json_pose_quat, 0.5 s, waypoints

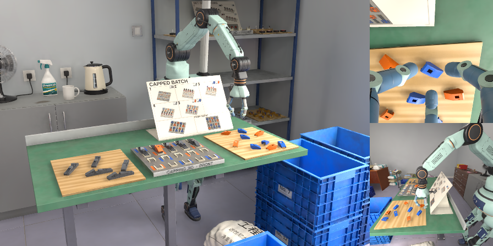R 580 76 98, 1 0 -100, 51 86 0, 41, tips 0 -29 147, 25 14 147, -24 14 147. Base. Camera 2117 -924 603, -87 40 -29, 42 91 -1
{"arm": {"position": [0.580, 0.076, 0.098], "rotation": [0.004, 0.262, 0.965, 0.000], "gripper": 0.041, "thumb": [0.000, -0.029, 0.147], "index": [0.025, 0.014, 0.147], "middle": [-0.024, 0.014, 0.147]}, "base": [0.000, 0.000, 0.000]}

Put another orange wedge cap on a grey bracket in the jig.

{"arm": {"position": [0.580, 0.075, 0.098], "rotation": [0.004, 0.262, 0.965, 0.001]}, "base": [0.018, 0.009, 0.000]}
